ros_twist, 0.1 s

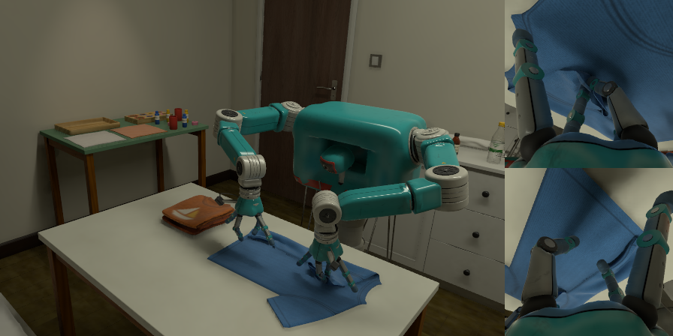R 517 -66 67, 1 0 -100, -100 6 -1, 39, tips 0 -26 124, 92 0 112, 0 26 123, -96 0 108. L 495 196 33, -15 0 -99, 99 0 -15, 0, tips 0 7 125, 86 0 117, 0 -5 128, -85 0 118. Base. Camera 1326 646 655, -71 -62 -33, -66 75 3

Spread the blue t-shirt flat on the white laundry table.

right_twist: {linear: {x: 0.008, y: -0.026, z: 0.023}, angular: {x: 0.01, y: 0.00, z: 0.12}}
right_gripper: {position: 0.039}
right_thumb: {thumb_x: 0.000, thumb_y: 0.000, thumb_z: 0.000}
right_index: {index_x: 0.000, index_y: 0.000, index_z: 0.000}
right_middle: {middle_x: 0.000, middle_y: 0.000, middle_z: 0.000}
right_ring: {ring_x: 0.000, ring_y: 0.000, ring_z: 0.000}
left_twist: {linear: {x: 0.007, y: 0.000, z: -0.018}, angular: {x: 0.06, y: 0.08, z: 0.33}}
left_gripper: {position: 0.000}
left_thumb: {thumb_x: 0.000, thumb_y: 0.000, thumb_z: 0.000}
left_index: {index_x: 0.000, index_y: 0.000, index_z: 0.000}
left_middle: {middle_x: 0.000, middle_y: 0.000, middle_z: 0.000}
left_ring: {ring_x: 0.000, ring_y: 0.000, ring_z: 0.000}
cmd_vel: {linear: {x: 0.000, y: 0.000}, angular: {z: 0.00}}
